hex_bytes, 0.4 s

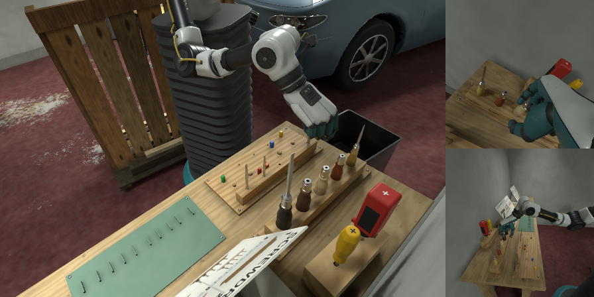R 193 414 481, 16 98 13, 64 0 -77, 19, tips 15 24 124, 15 70 125, 6 44 75, -10 40 66, -22 39 59. Base. Camera 598, -6 68 73, 100 9 0

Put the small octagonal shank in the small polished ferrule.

3F858C8767E77F3823CD6800800800800800800800800800800800800800800800800800800
